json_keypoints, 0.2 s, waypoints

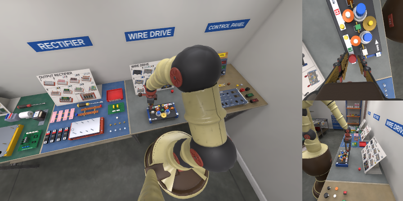R 438 85 948, 0 0 -100, -96 28 0, 34. Base. Camera 42 177 1730, 50 -12 -86, -23 -97 0
{"arm": {"points": [438.6, 85.1, 1068.2, 464.3, 77.7, 948.2, 412.6, 92.8, 948.2]}, "base": [0.0, 0.0, 0.000]}

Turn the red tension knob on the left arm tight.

{"arm": {"points": [438.5, 85.6, 1068.4, 464.8, 90.3, 948.3, 411.8, 80.7, 948.5]}, "base": [0.3, -0.4, 0.001]}
